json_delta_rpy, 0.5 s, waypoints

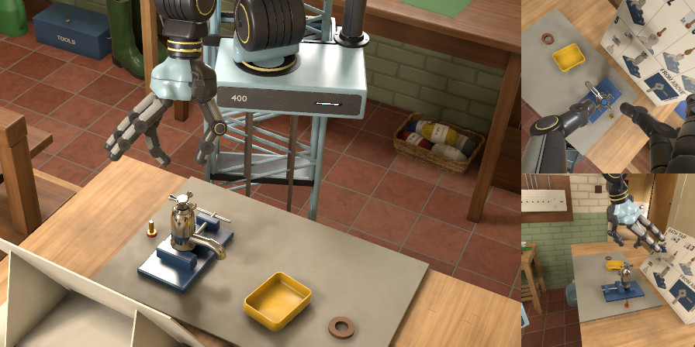R 580 -131 268, 37 1 -93, 31 -94 12, 41, tips 0 -34 176, 30 125 157, 0 31 178, -30 125 157. Base. Camera 1714 39 1144, -78 -2 -63, -6 100 4

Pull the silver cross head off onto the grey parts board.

{"arm": {"position": {"x": 0.3, "y": -2.8, "z": -38.1}, "rotation": {"roll": 3.6, "pitch": 1.7, "yaw": -0.5}, "grip": 0.28, "thumb": {"thumb_x": 0.0, "thumb_y": 0.1, "thumb_z": 0.1}, "index": {"index_x": 0.0, "index_y": 0.1, "index_z": 0.0}, "middle": {"middle_x": 0.0, "middle_y": 0.3, "middle_z": 0.1}, "ring": {"ring_x": 0.0, "ring_y": 0.1, "ring_z": 0.0}}, "base": {"forward": -0.3, "left": 0.0, "turn_left": 0.0}}
